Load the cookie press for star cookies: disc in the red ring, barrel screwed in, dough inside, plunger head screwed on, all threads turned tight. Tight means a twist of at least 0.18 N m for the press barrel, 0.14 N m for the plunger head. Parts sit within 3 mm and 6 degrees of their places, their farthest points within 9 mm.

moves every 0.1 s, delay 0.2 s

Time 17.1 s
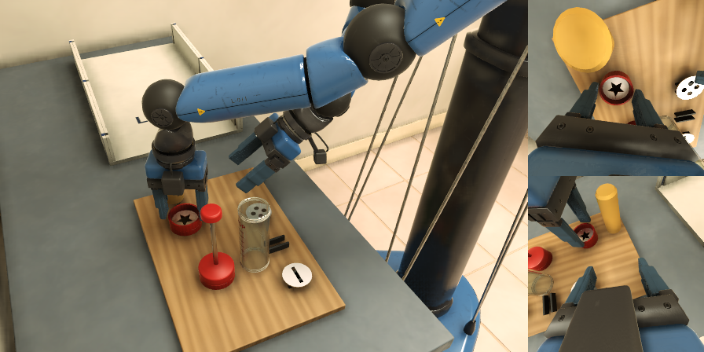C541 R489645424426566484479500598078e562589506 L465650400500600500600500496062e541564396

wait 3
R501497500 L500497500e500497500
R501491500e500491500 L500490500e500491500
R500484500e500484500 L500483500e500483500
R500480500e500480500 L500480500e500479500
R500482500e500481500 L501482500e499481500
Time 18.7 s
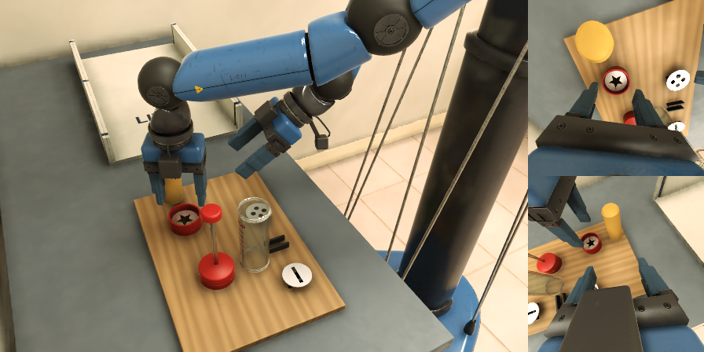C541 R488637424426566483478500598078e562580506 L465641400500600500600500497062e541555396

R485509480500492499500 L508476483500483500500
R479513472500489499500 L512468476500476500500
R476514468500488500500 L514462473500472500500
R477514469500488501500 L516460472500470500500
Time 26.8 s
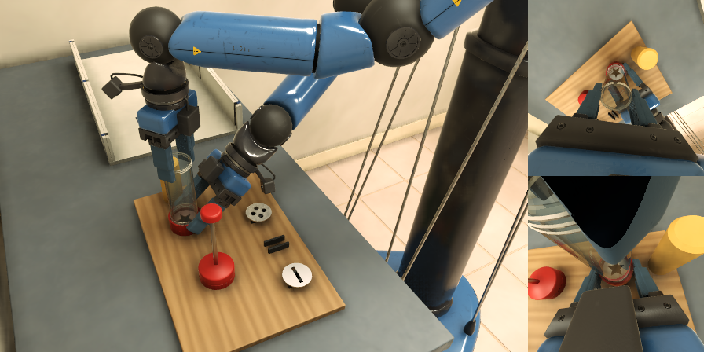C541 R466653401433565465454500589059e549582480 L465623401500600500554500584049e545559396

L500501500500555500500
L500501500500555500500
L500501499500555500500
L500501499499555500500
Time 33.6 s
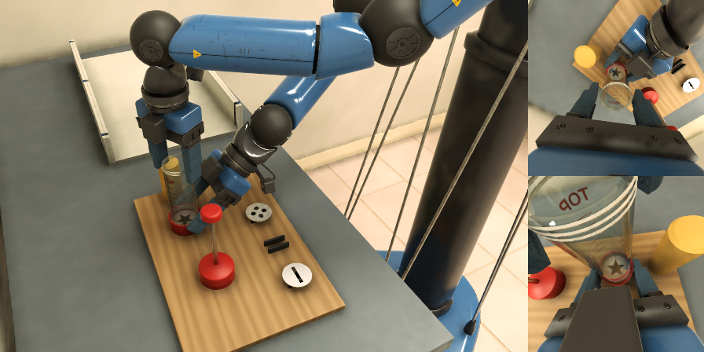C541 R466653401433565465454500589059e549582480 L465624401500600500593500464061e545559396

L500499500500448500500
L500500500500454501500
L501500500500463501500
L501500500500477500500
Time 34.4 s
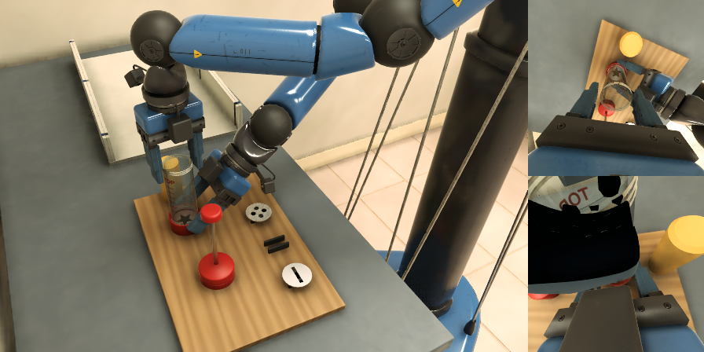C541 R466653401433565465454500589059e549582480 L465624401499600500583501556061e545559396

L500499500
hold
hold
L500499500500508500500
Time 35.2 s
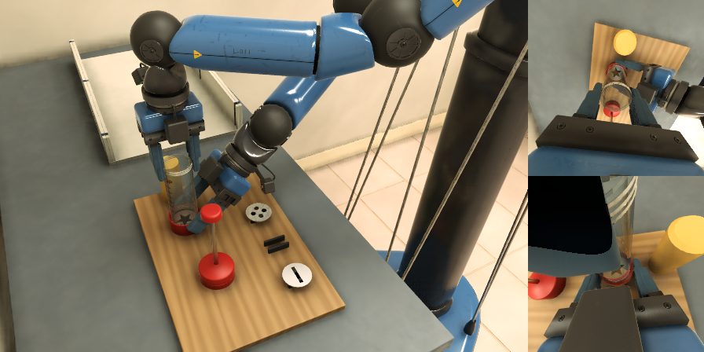C541 R466653401433565465454500589059e549582480 L465625401500600500598500521049e545559396

L500500500500551500500
L500500500500551500500
L500500500500551500500
L500500500499552500500
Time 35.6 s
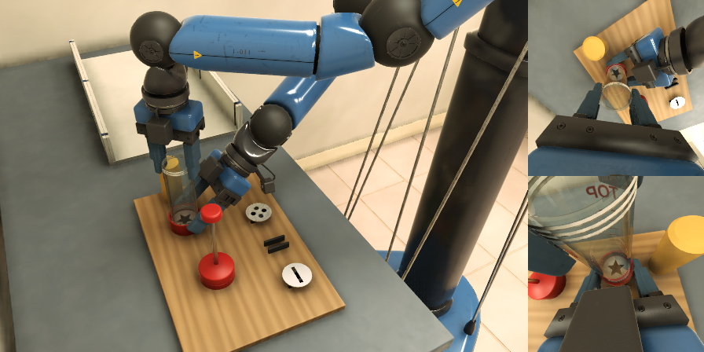C541 R466653401433565465454500589059e549582480 L465625401500600500589500455049e545559396

L500500500499552500500
L500500499499552500500
L500500499500551500500
L500500499500551501500
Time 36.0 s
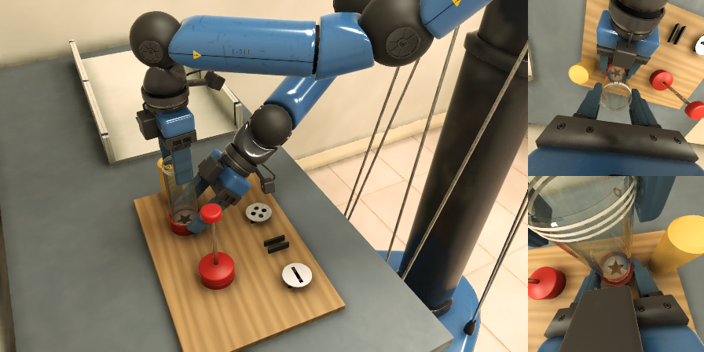C541 R466653401433565465454501589059e549582480 L465625401500600501522500402049e545559396

L500500500499552501500
L500500500499552501500
L499500500499551501500
L499500500499551501500
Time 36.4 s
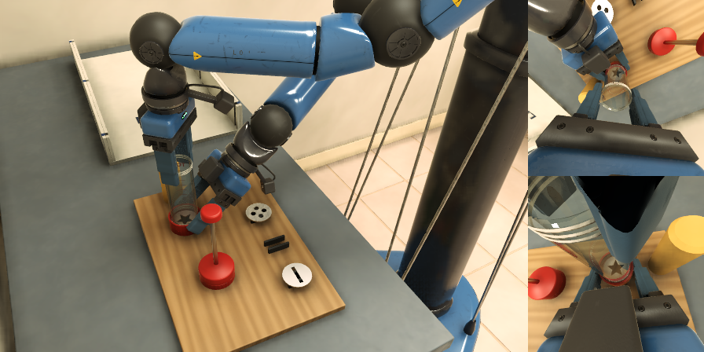C541 R466653401433565465454500589059e549582480 L465625401500600501447501415049e545559395

L499500499499552501500
L499500499499552501500
L500500499499552501500
L500500500499551501500
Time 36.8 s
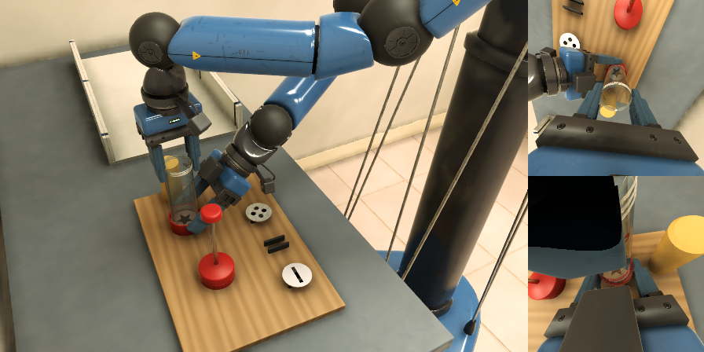C541 R466653401433565465454500589059e549582480 L465625401501600501405501468049e544559396

L500500500500551501500
L500500500500552501500
L500500500500552501500
L500500500500552501500
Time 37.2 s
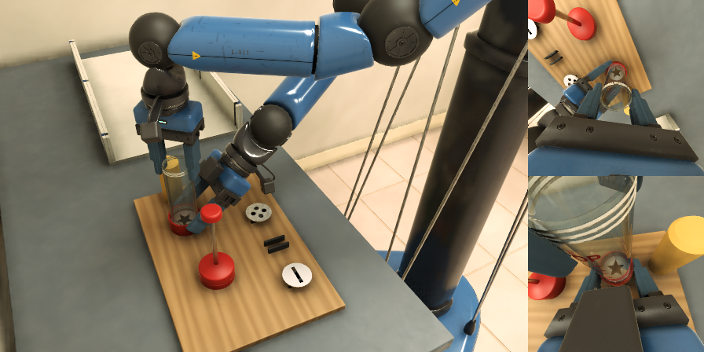C541 R466653401433565465454500589059e549582480 L465625401501600500415500553049e545559396

L499500500500551501500
L499500500500545501500
L500500500500537501500
L500499500500524501500
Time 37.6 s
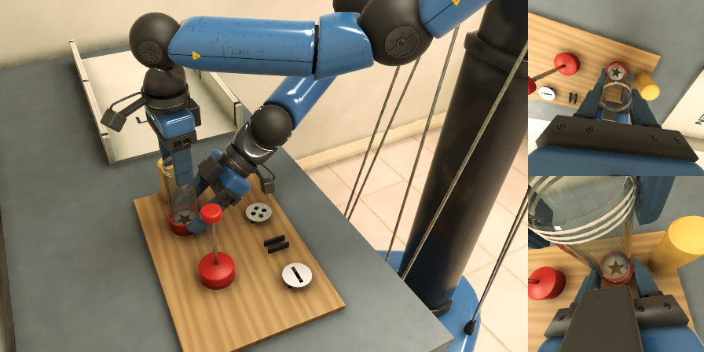C541 R466653401433565465454500589059e548582480 L465625401500600500471500596049e544559396

L500499500500510501500
hold
hold
L499499500500500500512
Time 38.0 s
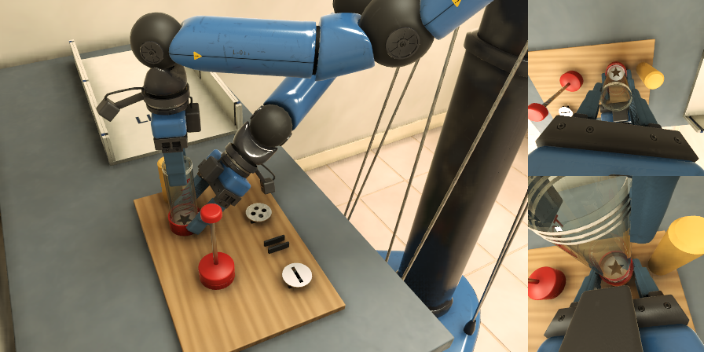C541 R466653401433565465454500589059e549582480 L465625401500600500486500599049e545559396

hold
hold
hold
hold
L501500500
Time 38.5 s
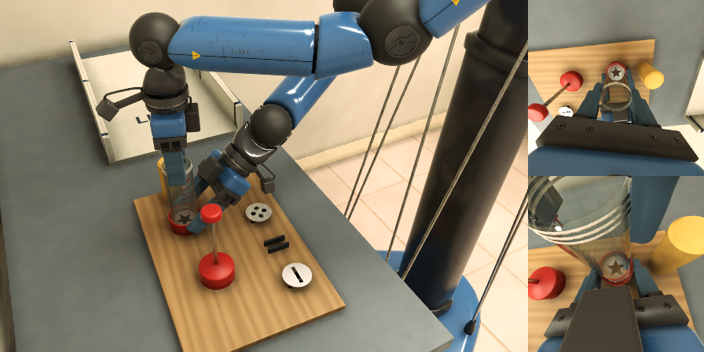C541 R466653401433566465454500589059e549582480 L465625401500600500486500599053e544559396

L501501500500497500500
L501500500500486500500
L500500500500473500500
L500500500500461500500
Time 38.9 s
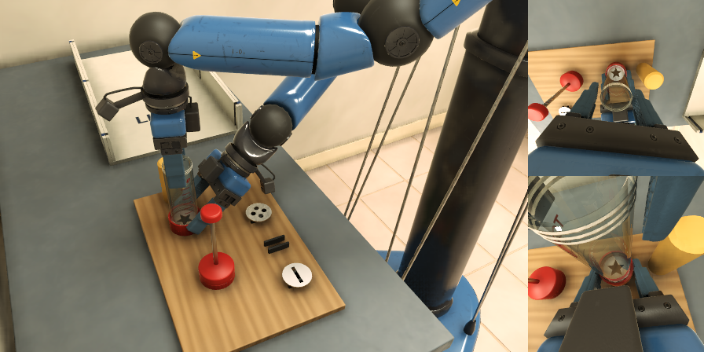C541 R466653401433565465454500589059e549582480 L465625400500600500477500597061e545559396

L500500500500453500500
L501500501500450500500
L501500501500449500500
L500499500500448500500
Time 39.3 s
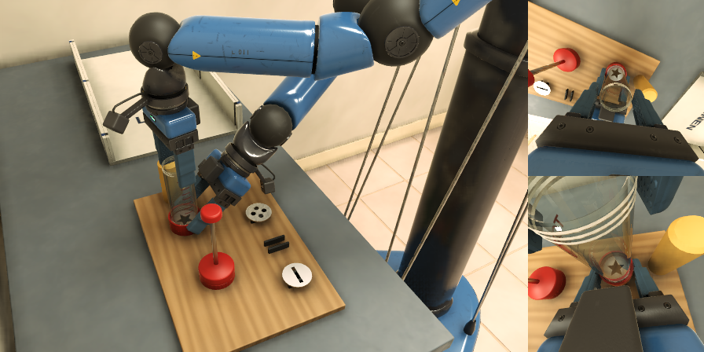C541 R466653401433565465454500589059e549582480 L465625400500600500428500569061e545559396

L500499500500448500500
L500500500500449500500
L500500500500449500500
L500499500500449500500
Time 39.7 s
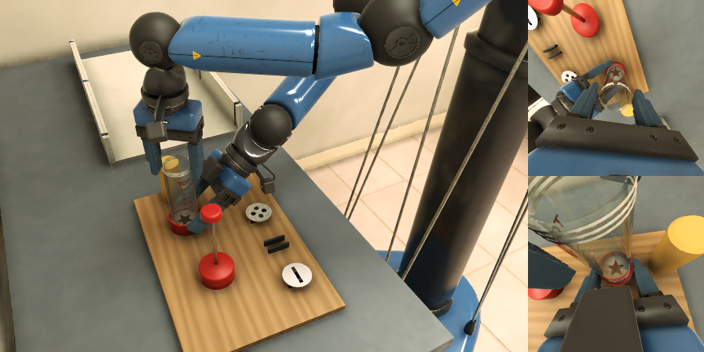C541 R466653401433565465454500589059e549582480 L465625401500600500400500498061e545559396

L500499500500449500500
L501500500500449500500
L501500500500449500500
L500500500500449500500
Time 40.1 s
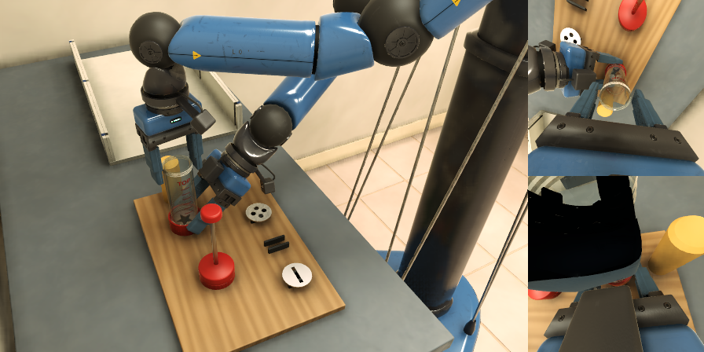C541 R466653401433565465454500589059e549582480 L465625401500600500438500422061e545559396

L500500500500448500500
L500500500500448500500
L500500500500449500500
L500499500500449500500
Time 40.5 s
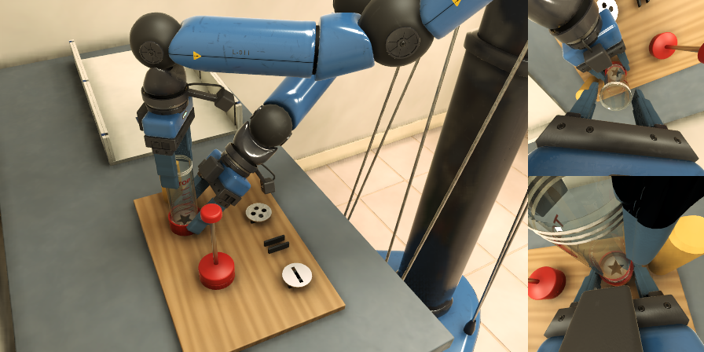C541 R466653401433565465454500589059e549582480 L465625401500600500501500400061e545559396

L500499500500449500500
L500500500500449500500
L500500500500449500500
L501500500500449500500
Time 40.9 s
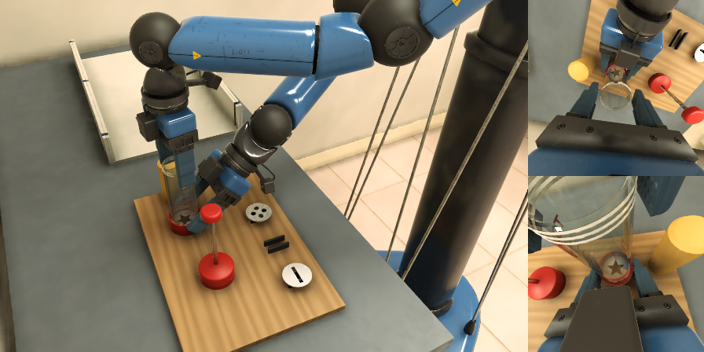C541 R466653401433565465454500589059e549582480 L465625400500600500578500437061e545559396

L501499500500448501500
L500500500500448501500
L500500501500451500500
L500499500500459500500
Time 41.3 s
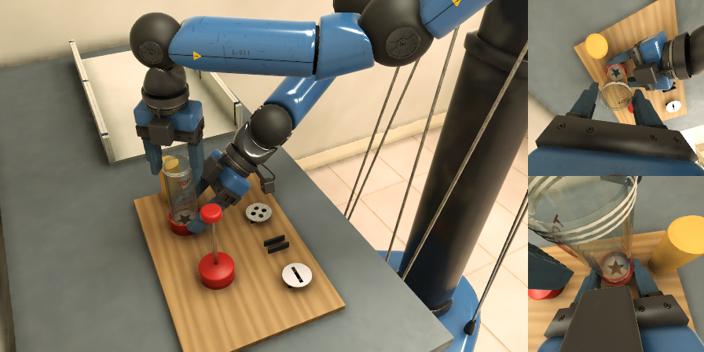C541 R466653401433565465454500589059e549582480 L465625400500600500600500500061e545559396

L500499500500469500500
L500500500500483500500
hold
hold
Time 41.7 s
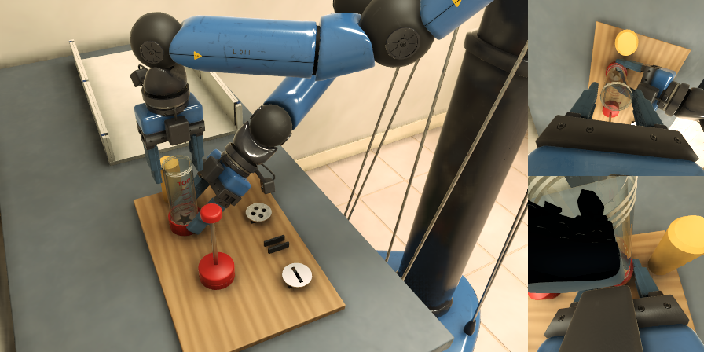C541 R466653401433565465454500589059e549582480 L465625401500600500584500554061e545559396

L500500500500501500480
hold
hold
hold
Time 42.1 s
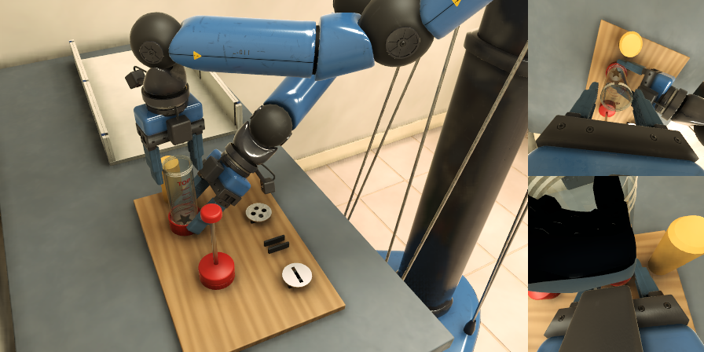C541 R466653401433565465454500589059e549582480 L465625401500600500584500554060e545559396

hold
hold
L500499500500502500500
L500499500500513500500
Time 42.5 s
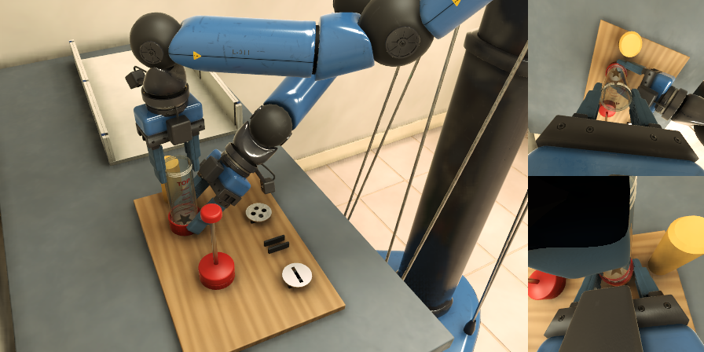C541 R466653401433565465454500589059e549582480 L465625401500600500584500554049e545559396

L500500500500526500500
L500500500500538500500
L500500500500546500500
L500500500500550500500
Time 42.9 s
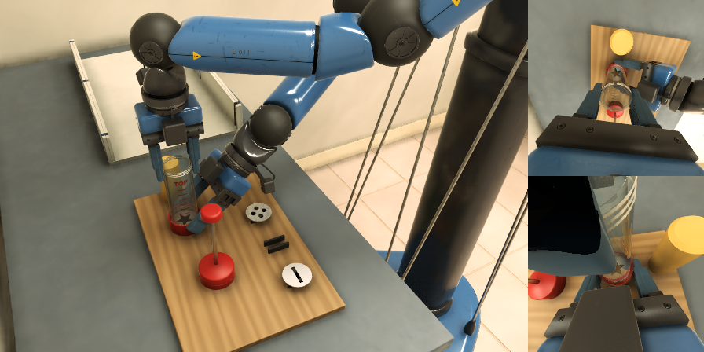C541 R466653401433565465454500589059e549582480 L465625401500600500598500520049e545559396

L500500500500551500500
L500500500500550500500
L500500500500550500500
L500500499499550501500
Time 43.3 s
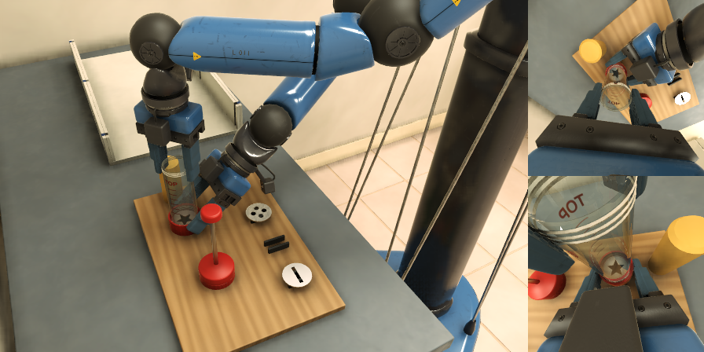C541 R466653401433565465454501589059e549582480 L465625401500600501580500440049e545559396

L500500499499550501500
L500500500499550500500
L500500500499551500500
L500500500499551500500
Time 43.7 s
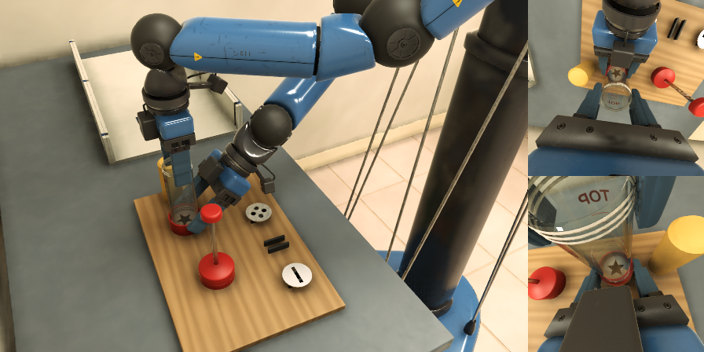C541 R466653401433565465454501589059e549582480 L465625401500600500525501403049e545559396

L500500499499550500500
L500500499499550500500
L500500499499550501500
L500500499499550501500
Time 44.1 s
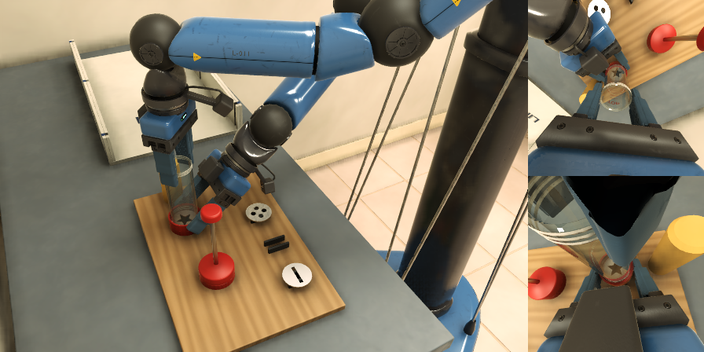C541 R466653401433565465454501589059e549582480 L465625401500600501451501413049e545559395

L500500500499551501500
L499500500499550501500
L499500500499550501500
L499500500499550501500
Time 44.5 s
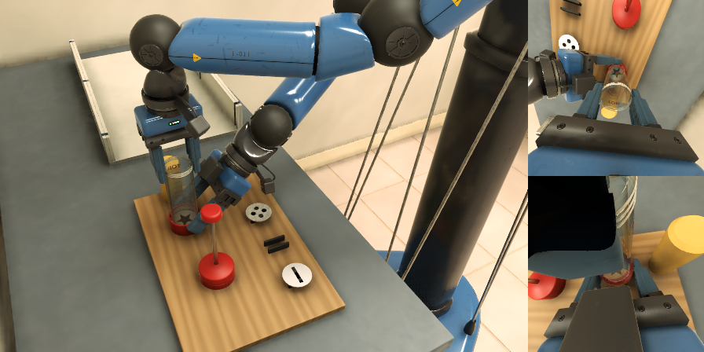C541 R466653401433565465454500589059e549582480 L465626401501600501402501480049e545559395

L499500500499551501500
L499500500500551501500
L500500500500548501500
L500500500500538501500
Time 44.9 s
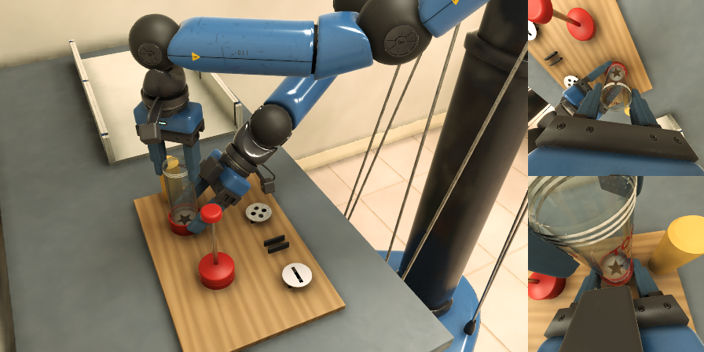C541 R466653401433565465454500589059e549582480 L465626401501600500415501553049e544558396

L500500500500528501500
L500500500500521501500
L500500500500517501500
L499499500500514501500
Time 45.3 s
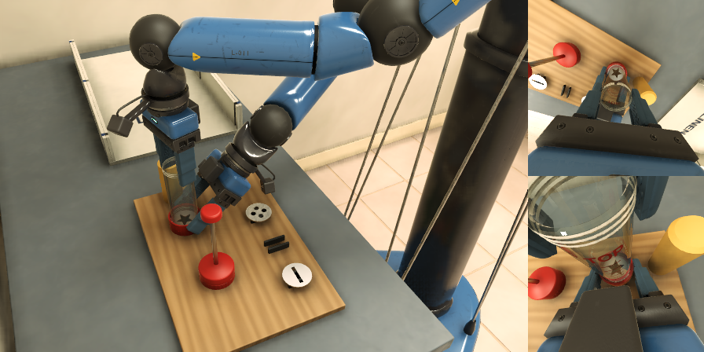C541 R466653401433565465454500589059e549582480 L465626401500600500441500581049e545559396

L500500500500513501500
L500500500500511500500
L501499500500508500500
L501499500500505500500
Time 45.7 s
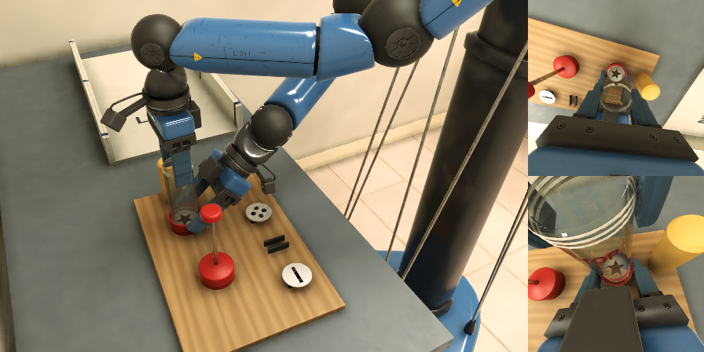C541 R466653401433565466455500589059e549582480 L465626401499600500456500590050e545559396

hold
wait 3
R500500500500499500519 L500500500500501500519
hold
hold
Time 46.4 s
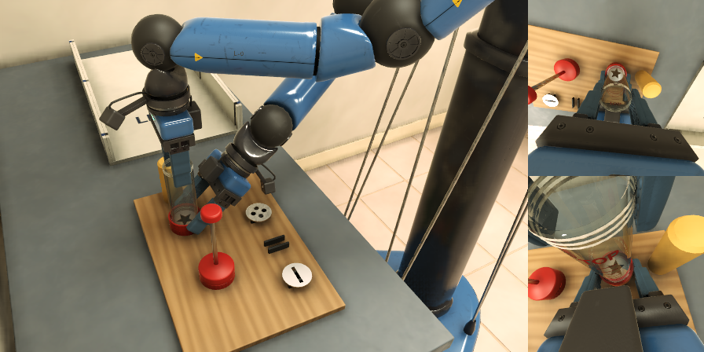C541 R466653401433565466455500589059e549582480 L465626401499600500459500591049e545559396

hold
hold
hold
hold
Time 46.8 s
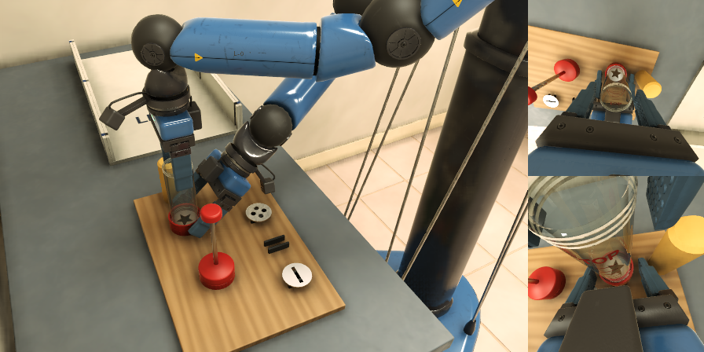C541 R466653401433565465454500589078e549582480 L465626401499600500460500592068e545559396

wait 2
R501499501 L500498500
R506497503 L500493500
R512493506 L501486499500499500484
R520487511 L503475496500494500500
R526483516500499500480 L507467490500486499500
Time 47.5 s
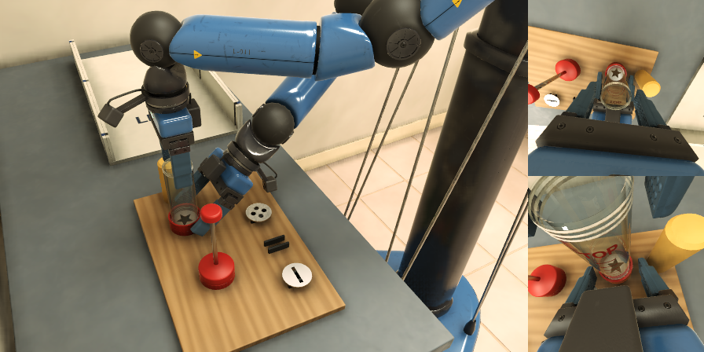C541 R468652402433566465454500589078e551582482 L465623400499600500460500592068e546560396

R520477520501494499500 L513467480500474499500
R510472523502488498500 L518471471500464500500
R502470523502485498500 L520483467500463500500
R497470521501484499500 L520495466500466499500
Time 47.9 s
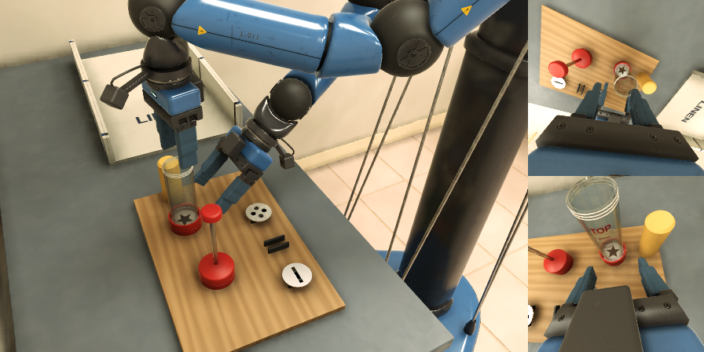C541 R476642411438567460446500584074e560581495 L470609392499600500430500571052e549563392

R492472519501483499500 L519503467500469499500
R486477516500482500500 L517508469500470500500
R481480513499482500500 L517513472500472499500
R473484508499481501500 L513513479500478499500
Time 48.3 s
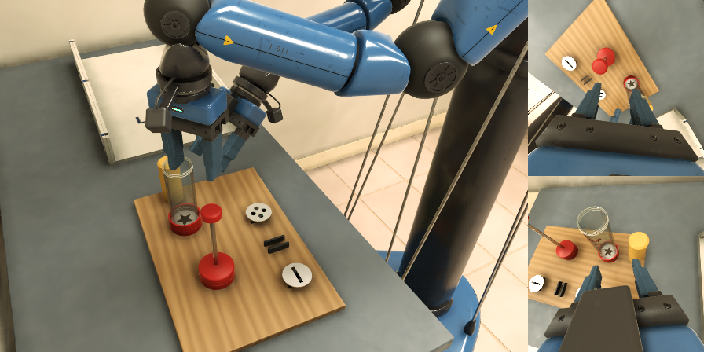C541 R472629420453569445424501565058e567581496 L479610376499600500403499524052e556568386

R467489503498480502500 L508510486500485500500
R471494501498485502500 L503506493500492500500
R480498500498491502500
R491500499499496501500
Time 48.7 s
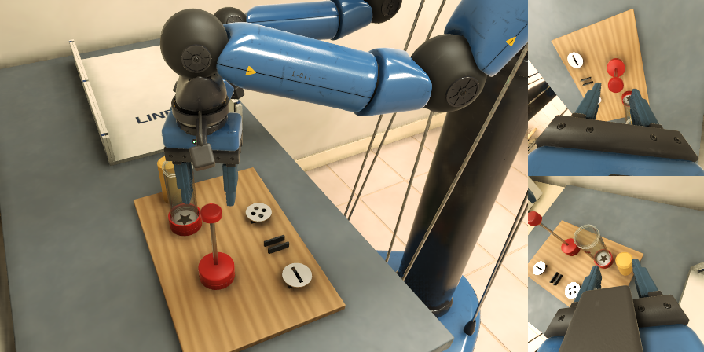C541 R460625422467566433410500545058e556582487 L482614371500600500400500504052e560570384

hold
R501499500
hold
hold
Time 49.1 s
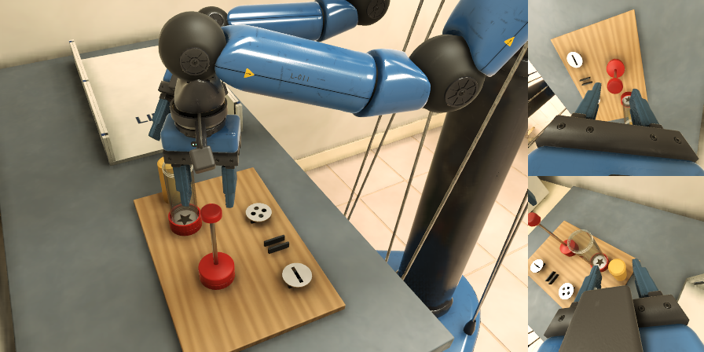C541 R459625422468565432409500543058e553582486 L482613371500600500400500505052e560570384

hold
L500500500
hold
R500502499 L501502500
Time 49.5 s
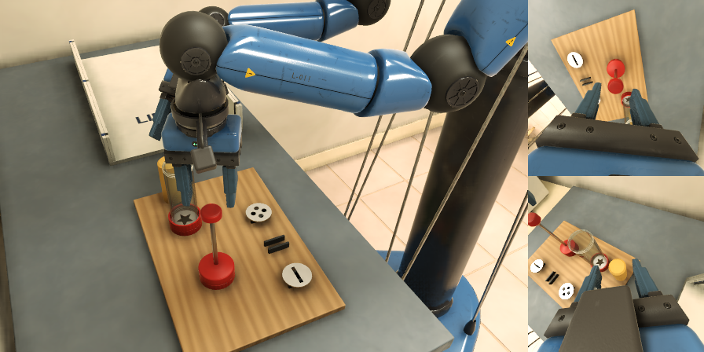C541 R458625422468566432410500543058e553582486 L482613371500600500400500505052e560570384

R499508496 L501507500
R498514493500499500500 L500515500
R496519491 L500523500
R495519490 L500529500
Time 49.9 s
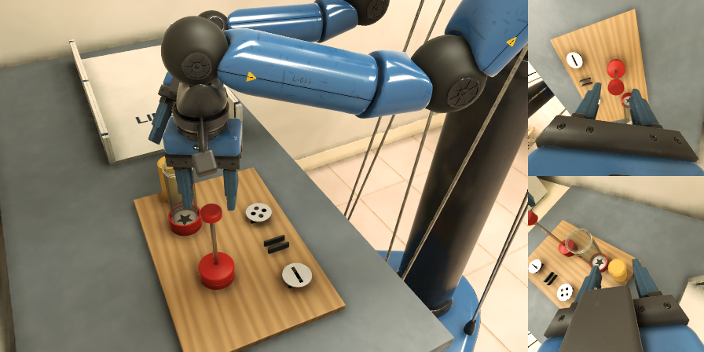C541 R458628420468566431409500542058e552582486 L482617371500600500400500505052e560570384

R496514492 L500531500
R498509496 L500529500
L501524500
R501500500 L501517500
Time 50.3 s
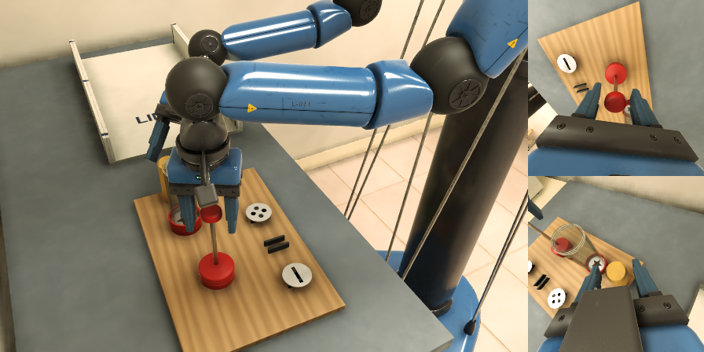C541 R456635417468566431409500542058e548582485 L482630371500600500400500505052e561570384

L500512500
L500508500
hold
L500501500
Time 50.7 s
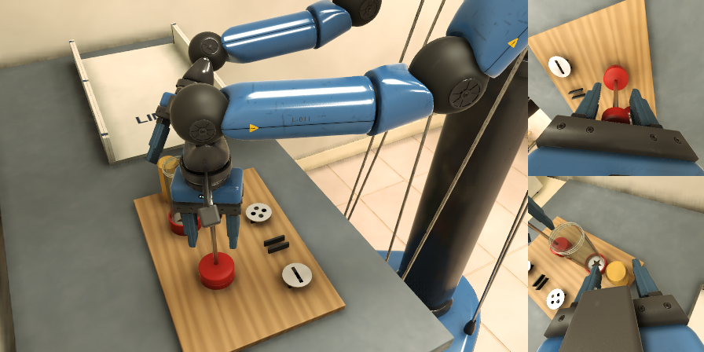C541 R456635417468566431409500542058e548582485 L482636371500600500400500505052e561570384

R500500500500500500474 L500500500500500500469
hold
R500499500
hold
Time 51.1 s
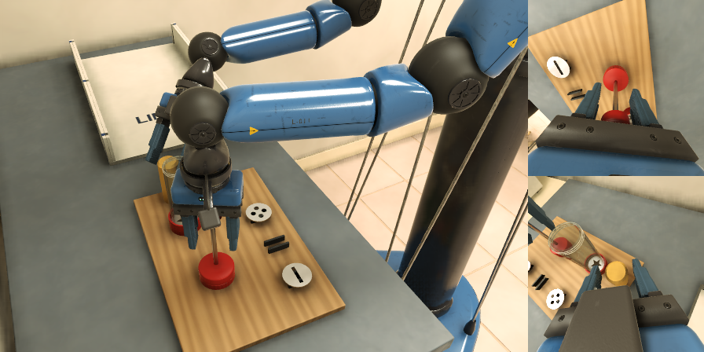C541 R456635417468566431409500542051e548582485 L482636371500600500400500505052e561570384

hold
hold
hold
hold
